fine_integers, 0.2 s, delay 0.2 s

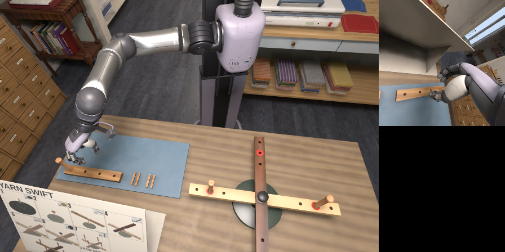R 457 -563 200, 0 1 -100, 50 -86 0, 34, tips 13 16 105, 20 62 106, 6 62 106, -9 34 56. Base. Camera 771 -258 756, -56 3 -83, 11 99 -5
45719,-56282,19964,-30294,-8168,-81,3355,1267,1600,10499,1994,6188,10559,573,6241,10591,-856,3404,5555,0,0,0

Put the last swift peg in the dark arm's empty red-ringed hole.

42148,-68228,19365,-31091,-4328,-52,3329,1278,1576,10500,1991,6193,10557,570,6246,10588,-855,3404,5564,0,-1,1
